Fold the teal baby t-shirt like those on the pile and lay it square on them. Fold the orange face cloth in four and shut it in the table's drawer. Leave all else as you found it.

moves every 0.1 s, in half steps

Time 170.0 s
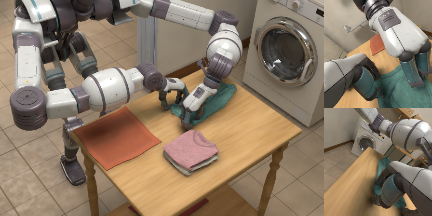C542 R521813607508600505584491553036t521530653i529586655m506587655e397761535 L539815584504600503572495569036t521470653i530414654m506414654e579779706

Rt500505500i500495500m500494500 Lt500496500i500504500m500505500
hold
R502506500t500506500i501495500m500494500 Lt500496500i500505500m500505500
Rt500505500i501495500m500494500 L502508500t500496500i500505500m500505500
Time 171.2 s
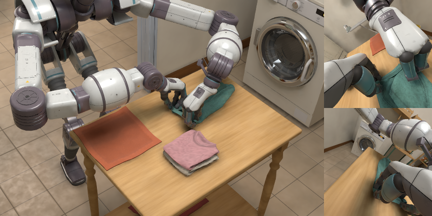C542 R522813608508600505584491553003t521545653i530569655m506567655e397761535 L540815584504600504572495570011t521461654i530430656m506431655e579779706

R500508498t501505500i500494500m500494500 Li500508499m500506500
Rt501507499i500493499m500494499 Li500508499m500505500
R498508498i500493498m500499499 Lm500505500
Rt501510497i499492497m501496498 Lt501490498i500506497m500503498
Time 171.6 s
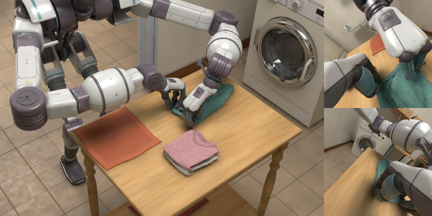C542 R522813607508600505584490553000t521547654i530565656m505564655e397761535 L539815584504600504572495570005t521462653i530438655m506436655e579779706

R498506500t503525491i499483493m501491496 Lt503475493i499514494m500507496
R500506500t505537483i498474488m501486493 Lt505463486i499521490m501510494
Rt506540481i498472487m501485493 L502508500t505460483i499523488m501511494
Lt505460483i499524488m501510495
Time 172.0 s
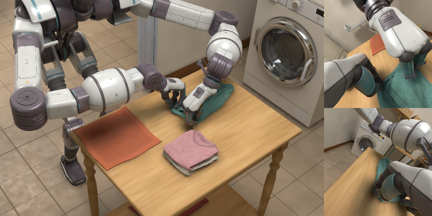C542 R522813608508600505584491553000t521549654i531564655m505561654e397761535 L539815584504600504572495570000t521458653i529439654m506440653e579779706

R500508498 L500506500
Rt506540481i498473487 L500506498m501510495
Lt505461483i498527487
R498506498 Lm501510495
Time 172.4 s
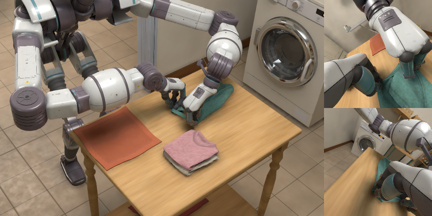C542 R522813608508600505584491553000t520549654i530563655m504561654e397761535 L539815584504600504572495570000t521457653i530439655m505441653e579779706

Lm502510495
R500508498 L500508500t505460483
Lm502509495
hold
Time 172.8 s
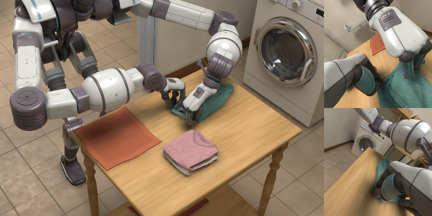C542 R522813608508600505584491553000t520549654i530563655m504561654e397761535 L539815584504600504572495570000t522457653i531439655m507441653e579779706

L502506500m499511494
R500506498
L500508498
hold
R500508500
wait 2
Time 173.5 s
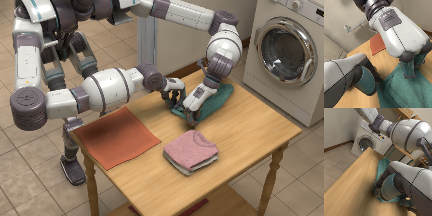C542 R522813608508600505584491553000t520549654i530563655m504561654e397761535 L539815584504600504572495570000t522456653i531438655m504443653e579779706

R500502498 L500500500
R500494498500500502500 L500494500
R500484498497498504500 L500482498500502502500
R500472500 L500470498498504502500
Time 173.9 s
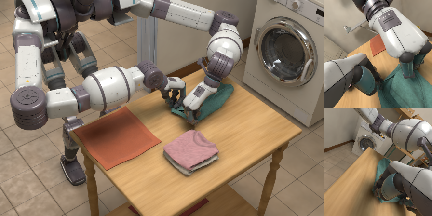C542 R522811607507600504584492554000t520549654i530563655m504561654e398760535 L539812584503600504572495569000t522456653i531438655m504443653e579779706

R498460498497496504500 L498460498498504502500
R496456497497496506500 L496456497498504502500
R495456495499496506500e506466499 L497454493498504502500
R495456493499496504500e500468498 L495456491500506502500
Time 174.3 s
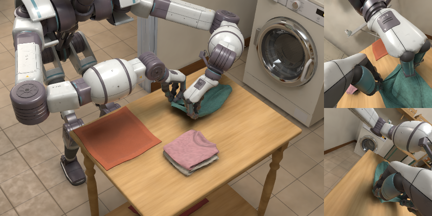C542 R520802606503600503583496556000t520549654i530563655m504561654e399754535 L539803583502600502574497567000t522456653i531438655m504443653e580777704

R494456487497494504500e496472497 L494458489500506502500
R492456485497494504500e498474500 L492458485498504502500
R490458482497496504500e496476499 L492458483498504502500
R491458480497496504500e494478499 L491458480500506502500
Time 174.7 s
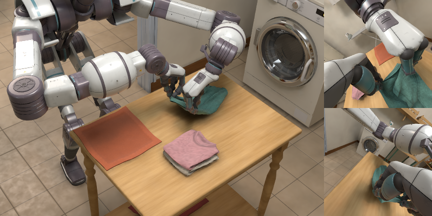C542 R519792603501600501581498559000t520549654i530563655m504561654e398748534 L537794580501600501577499564000t522456653i531438655m504443653e580774699

R491464480499496504500e494478499 L489464480500504502500
R493470481500496502500e492484499 L492470483498502502500
R492480485m503487493 L494480487500502502500
R495484491498498502500 L495486491500502500500
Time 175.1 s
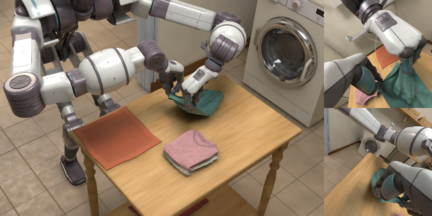C542 R517787600500600500579500561000t520550654i530563655m504561654e396745534 L535788576500600500578500562000t522456653i531438655m504443653e579772693

L497492495500502500500
R500498498
hold
hold
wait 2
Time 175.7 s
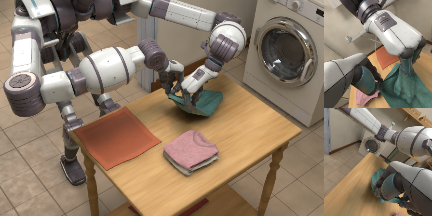C542 R517786599499600500579501562000t520550653i530563655m504561654e397744534 L535788576500600500579500562000t522456653i531438655m504443653e579772692

R496494499 L496494497
R491486495 L491486493
R485476490 L485476490
R480470487 L480468487
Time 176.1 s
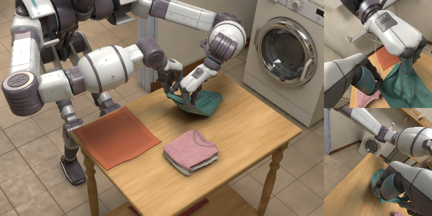C542 R515783598499600500579501562000t520550653i530563655m504561654e395743534 L533785575500600500579500562000t522456653i531438655m504443653e579771690

R476460484 L476460484
R474452484e470478496 L474452482e499474467
R476448484502500498500e472474498 L474448482
R480446487 L478446485
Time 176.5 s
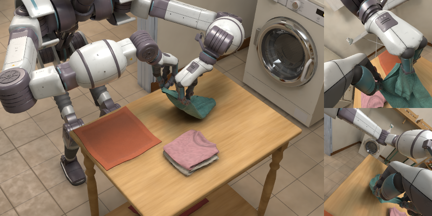C542 R510774595500600500579500562000t520550653i530563655m504561654e389739533 L528775571500600500579500562000t522456653i531438655m504443653e579766683

R484446488 L484446488
R488446488 L487446490
R491446491 L491446493
R493444493i498473487e497468504 L491442495
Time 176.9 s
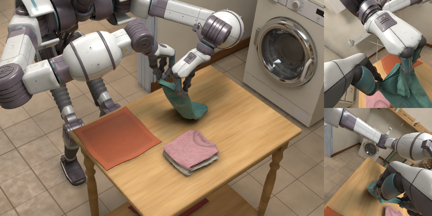C542 R507762593501600501579499562000t520551653i530563655m503561654e386735533 L525764569500600500579500562000t522456653i531438655m504443653e578761677

R493442495 L493442495
R493440495 L495440495e497466481
R496442497t507539481 L495440495e497462481
R498440498 L496440497
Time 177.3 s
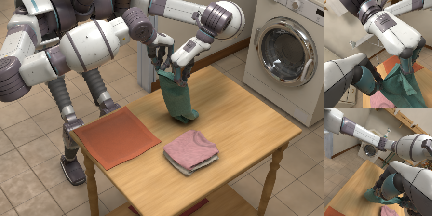C542 R505750592501600500579499562000t520551653i530563655m503561655e386728534 L524751568500600500579500562000t522456653i531438655m504443653e577754673

R500442500 L502444500498500502500
R504442499503502496500e503474505 L506442501495500503500e499486496
R510444503e505476505 L510444503495500505500e499476496
R512444504505500495500e511480506 L513444506497500504500t504461482
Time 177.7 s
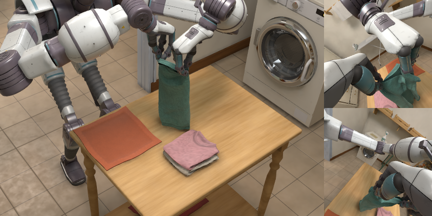C542 R506737592502600502579497561000t520551653i530563655m503561655e388723535 L524739568498600498579503562000t522456653i531438655m504443653e576749671

R517444507e515478506 L519444509497500504500
R519446507503500496500e517480507 L521446509497500506500
R521452509503500496500e517482507 L521450509495500503500
R519462507503500496500e519486507 L519460509497500504500
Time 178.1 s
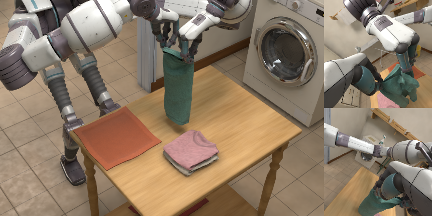C542 R510726593505600504579493561000t520552653i530563655m503561655e392719537 L529728570495600495578507562000t522456653i531438655m504443653e576744671

R515470506503500496500e513486506 L513470508
R510480503 L509480505
L506490503498500500500
R500498500
